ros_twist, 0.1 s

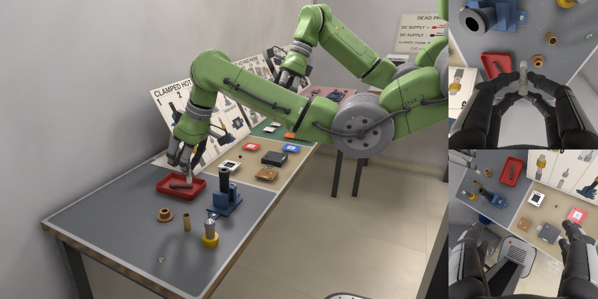R 431 -137 231, 32 33 -89, 35 -91 -21, 126, tips 18 -74 147, 18 74 147, -18 74 147, -18 -74 147. L 603 153 141, 36 -3 -93, 9 100 0, 9, tips 19 12 147, 18 -13 147, -18 -6 146, -18 6 146. Base. Camera 262 742 492, 33 -85 -42, -94 -35 -3

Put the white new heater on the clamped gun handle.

right_twist: {linear: {x: 0.000, y: 0.000, z: 0.000}, angular: {x: 0.00, y: 0.00, z: 0.00}}
right_gripper: {position: 0.126}
right_thumb: {thumb_x: 0.000, thumb_y: 0.000, thumb_z: 0.000}
right_index: {index_x: 0.000, index_y: 0.000, index_z: 0.000}
right_middle: {middle_x: 0.000, middle_y: 0.000, middle_z: 0.000}
right_ring: {ring_x: 0.000, ring_y: 0.000, ring_z: 0.000}
left_twist: {linear: {x: -0.154, y: -0.124, z: 0.120}, angular: {x: -0.05, y: -0.03, z: -0.31}}
left_gripper: {position: 0.000}
left_thumb: {thumb_x: 0.000, thumb_y: 0.000, thumb_z: 0.000}
left_index: {index_x: 0.000, index_y: 0.000, index_z: 0.000}
left_middle: {middle_x: 0.000, middle_y: 0.000, middle_z: 0.000}
left_ring: {ring_x: 0.000, ring_y: 0.000, ring_z: 0.000}
cmd_vel: {linear: {x: 0.000, y: 0.000}, angular: {z: 0.00}}
